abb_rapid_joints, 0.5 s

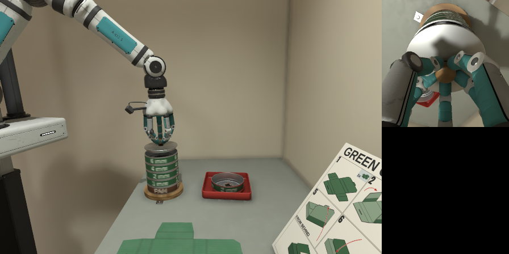R joints -35 28 103 0 48 -45, 493 310 1025, 0 0 -100, 16 99 1, 21, tips 0 -17 147, 17 -5 147, 11 16 147, -11 16 147, -17 -5 146. Torso joints 754. Base. Camera 882 -399 1240, -35 91 -21, 94 34 -4
MoveAbsJ [-35.4,27.8,103.5,0.2,48.3,-45.3], vmax, fine, tool0;
g_MoveTo 21.0;
Set_thumb [0.0,-17.2,146.8];
Set_index [17.1,-5.3,146.6];
Set_middle [11.0,15.5,146.8];
Set_ring [-11.5,15.5,147.1];
Set_little [-17.5,-5.4,146.2];
Set_torso [753.6];
Set_base [0.0,0.0,0.0];

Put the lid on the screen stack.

MoveAbsJ [-35.3,29.8,104.0,0.1,46.0,-45.0], vmax, fine, tool0;
g_MoveTo 12.4;
Set_thumb [0.0,-15.7,146.4];
Set_index [15.1,-4.3,145.7];
Set_middle [9.6,13.1,145.4];
Set_ring [-10.4,13.1,146.1];
Set_little [-15.5,-4.4,145.3];
Set_base [0.1,0.0,0.0];
